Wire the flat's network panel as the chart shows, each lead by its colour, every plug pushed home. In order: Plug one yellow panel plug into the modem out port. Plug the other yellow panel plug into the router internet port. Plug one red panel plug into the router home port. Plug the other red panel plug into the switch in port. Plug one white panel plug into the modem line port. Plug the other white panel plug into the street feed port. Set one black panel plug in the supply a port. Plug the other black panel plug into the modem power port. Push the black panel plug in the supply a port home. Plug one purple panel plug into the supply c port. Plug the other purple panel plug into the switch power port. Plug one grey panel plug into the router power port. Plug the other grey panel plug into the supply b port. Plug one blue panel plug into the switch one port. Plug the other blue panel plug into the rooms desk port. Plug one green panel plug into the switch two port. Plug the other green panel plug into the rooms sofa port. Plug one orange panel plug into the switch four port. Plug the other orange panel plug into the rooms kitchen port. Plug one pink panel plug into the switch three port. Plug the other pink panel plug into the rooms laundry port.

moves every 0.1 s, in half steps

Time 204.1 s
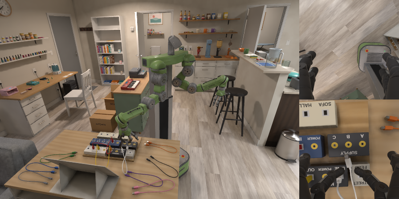C525 R443719524505597524598500480126t518417643i518582643m482518646r482482647e487656570 L670696638500600500422500438126t518574647i518426647m482426647r482574647e602661660

R500516503497504500500
hold
hold
hold
Rm500501500r500498500
hold
Rm500501500
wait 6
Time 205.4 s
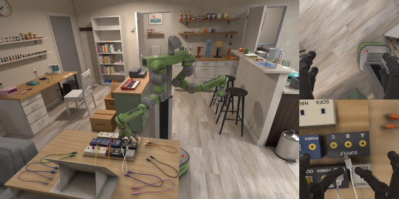C525 R443720524505597524598500479126t518417643i518582643m482519647r482480647e487658570 L670696638500600500422500438126t518574647i518426647m482426647r482574647e602661660

R500504503506502498500
R500510503512502496500
R498516501521502495500
R498520501525502494500e475492454
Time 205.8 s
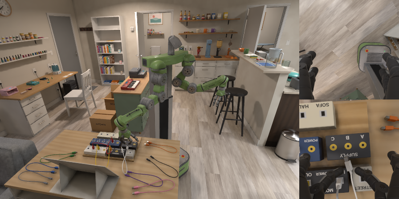C525 R443722524508595531598499478126t518417643i518582643m482519647r482480647e485656566 L670696638500600500422500438126t518574647i518426647m482426647r482574647e602661660

R496522501525502494500e473500453
R497526502521502495500e476508460
R500526503513502498500e487512475
R501528504
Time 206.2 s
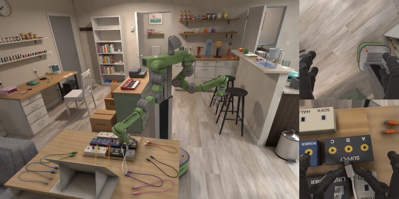C525 R443727525511588546597499477126t518417643i518582643m482519647r482480647e480657557 L670696637500600500422500438126t518574647i518426647m482426647r482574647e602661660

R501522504
R500516503
hold
R501502502
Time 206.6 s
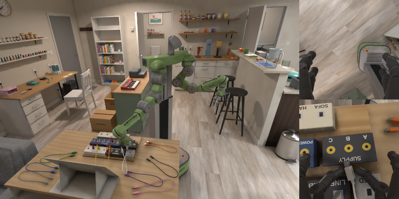C525 R443731525511588546597500477126t518417643i518582643m482519647r482480647e480659557 L670696638500600500422500438126t518574647i518426647m482426647r482574647e602661660

hold
hold
Rm500490500r500508500
Rm500478492r500522492
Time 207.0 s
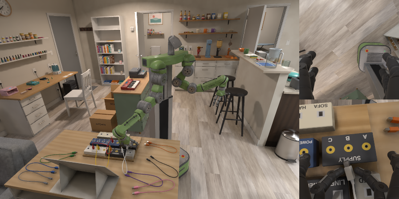C525 R443731525511588546597500477126t518417643i518582643m482515647r482484647e480659557 L670696638500600500422500438126t518574647i518426647m482426647r482574647e602661660

Rm500480492
Rm500476487r500525487
Rm500475487r500525487
Rr500525487
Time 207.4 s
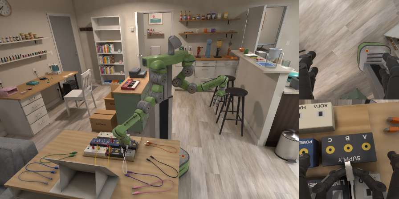C525 R443731525511588546597500477126t518417642i518582643m482513646r482487645e480659557 L670696638500600500422500438126t518574647i518426647m482426647r482574647e602661660

Rm500475487
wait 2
R500480503
R502460499498504504500
R509438491494514516500
